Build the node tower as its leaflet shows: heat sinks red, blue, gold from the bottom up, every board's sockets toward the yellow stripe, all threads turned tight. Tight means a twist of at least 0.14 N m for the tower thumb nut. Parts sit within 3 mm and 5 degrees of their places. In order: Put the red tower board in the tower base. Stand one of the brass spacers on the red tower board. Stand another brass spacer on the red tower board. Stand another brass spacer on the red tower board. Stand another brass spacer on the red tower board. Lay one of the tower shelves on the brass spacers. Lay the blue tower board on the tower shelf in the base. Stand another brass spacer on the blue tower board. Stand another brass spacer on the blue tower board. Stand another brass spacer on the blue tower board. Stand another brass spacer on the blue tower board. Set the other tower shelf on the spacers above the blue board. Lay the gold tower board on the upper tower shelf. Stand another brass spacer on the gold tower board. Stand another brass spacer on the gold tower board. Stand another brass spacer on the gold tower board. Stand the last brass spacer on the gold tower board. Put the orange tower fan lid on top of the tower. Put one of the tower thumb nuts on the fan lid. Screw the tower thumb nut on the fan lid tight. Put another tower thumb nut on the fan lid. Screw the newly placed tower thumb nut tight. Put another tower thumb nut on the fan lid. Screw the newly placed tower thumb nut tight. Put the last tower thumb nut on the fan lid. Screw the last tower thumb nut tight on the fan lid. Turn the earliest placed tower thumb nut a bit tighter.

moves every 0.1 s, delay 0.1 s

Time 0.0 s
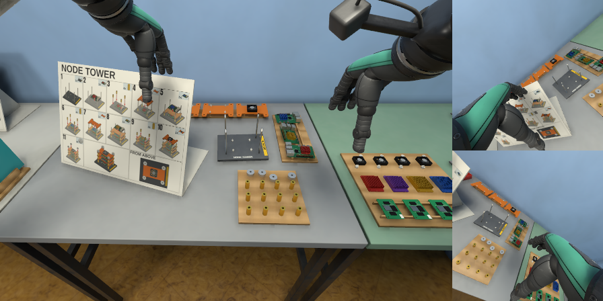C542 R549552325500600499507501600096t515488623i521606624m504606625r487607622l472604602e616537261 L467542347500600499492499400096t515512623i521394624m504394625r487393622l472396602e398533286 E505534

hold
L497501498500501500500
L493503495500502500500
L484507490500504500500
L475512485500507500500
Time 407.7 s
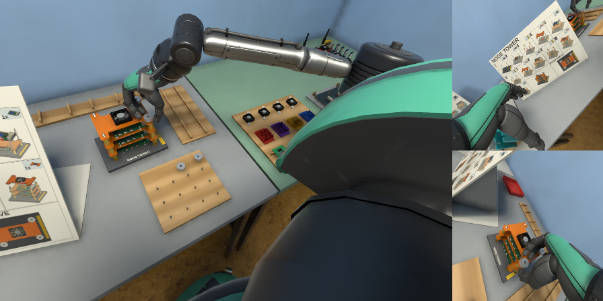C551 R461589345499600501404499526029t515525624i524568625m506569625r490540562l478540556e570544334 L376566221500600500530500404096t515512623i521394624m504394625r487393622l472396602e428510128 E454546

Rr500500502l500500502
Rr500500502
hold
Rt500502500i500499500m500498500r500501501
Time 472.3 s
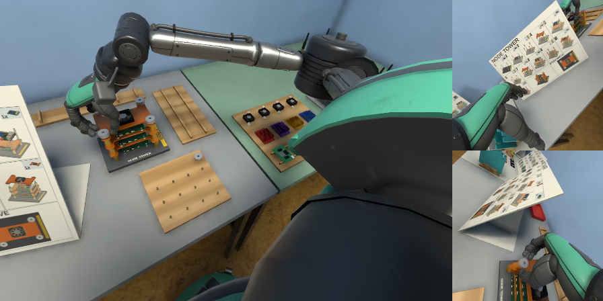C551 R441588330499600500401499489026t514526624i523567625m506567625r490541559l479540553e550546339 L376566221500600500530500404096t515512623i521394624m504394625r487393622l472396602e428510128 E454546

R500502501499451500500l500499503e474504501
R500502500499452500500r500500504l500500502
R499502500499456501500l500500502
R499502500499467501500r500500502
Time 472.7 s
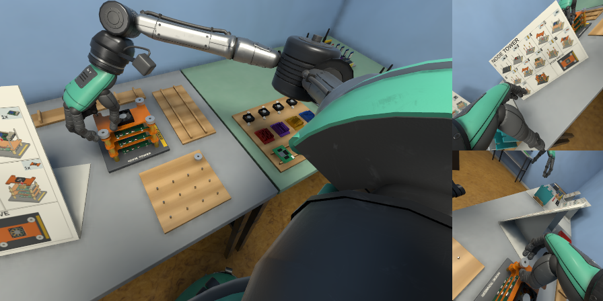C551 R441589330499600498431498427027t514526624i523567625m506568625r490540564l478540557e539547339 L376566221500600500530500405096t515512623i521394624m504394625r487393622l472396602e428510128 E454546

R500501500500484500500l501500501
hold
Rl501499501
hold
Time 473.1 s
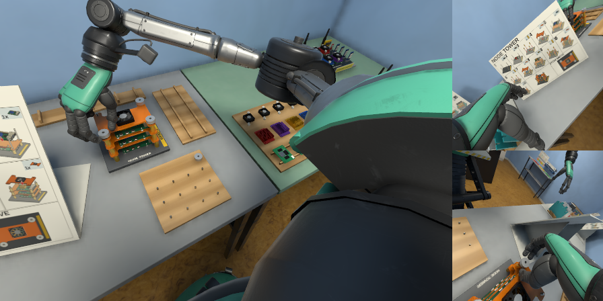C551 R441590330499600497449497414027t514526624i523567625m506568625r490540566l479540559e532548339 L376566221500600500530500404096t515512623i521394624m504394625r487393622l472396602e428510128 E454546

Rt501504500i501497500m500496500
hold
Ri500496500m500496500
Rt500503500i500496500m500497500
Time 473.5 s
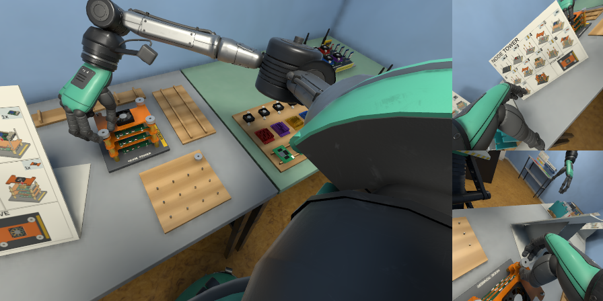C551 R441590330499600498449498414020t515529624i524565625m506564625r490540566l479539559e532548339 L376566221500600500530500405096t515512623i521394624m504394625r487393622l472396602e428510128 E454546

R501499500500507500500t500501500i499500500m500499500
R500500500500522500500t501506499i499498500m500497499r500500498l500500498
R501500499500535500500t501510497i499496499m500496498r500500497e532495503
R501500499501544500500l501500497
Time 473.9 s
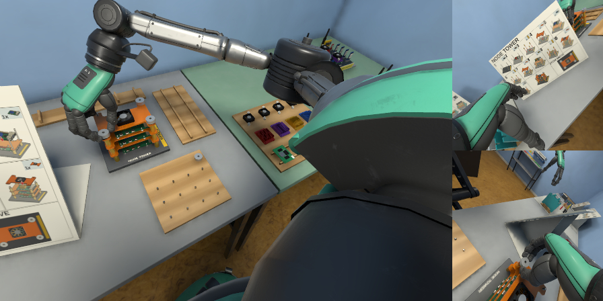C551 R441590330499600498432498427017t515531624i523563625m506562625r490540565l479539558e536549339 L376566221501600500530500404096t515512623i521394624m504394625r487393622l472396602e428510128 E454546

R501500499501548500500t502510498i500495499m500495499r500500497
R500500499500548501500t502509498r500500497l501501497
R500500499500548501500e515501498
R499500499500549500500r500500497l500500498
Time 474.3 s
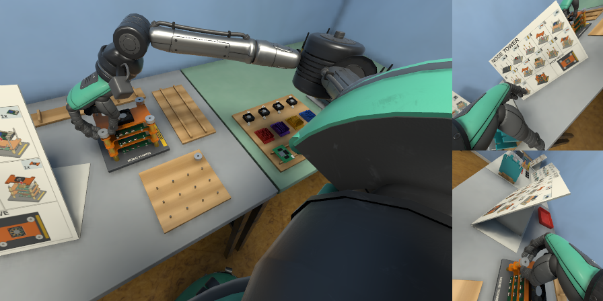C551 R441590330499600500401499487014t514532624i524562625m506561625r490540561l479540555e549545340 L376566221500600500530500404096t515512623i521394624m504394625r487393622l472396602e428510128 E454546

R499500499500550500500t503507498i499497499m500497499l500500498
R499500499500551500500t503506499m500498499r500501497l500500498
R499500499500551500500t503505499i499498499l500501498
R498500499500551500500m500499499r499501499l500501499
